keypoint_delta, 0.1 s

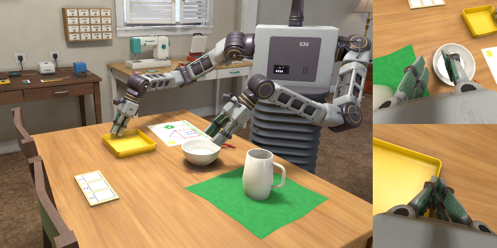R -302 528 1360, -41 88 -24, -52 -1 86, 3. L 107 431 1075, -65 76 -8, -43 -28 86, 42. Camera 571, 0 34 94, 100 -1 0

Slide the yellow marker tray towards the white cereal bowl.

R505495500498500504503500497 L500500500
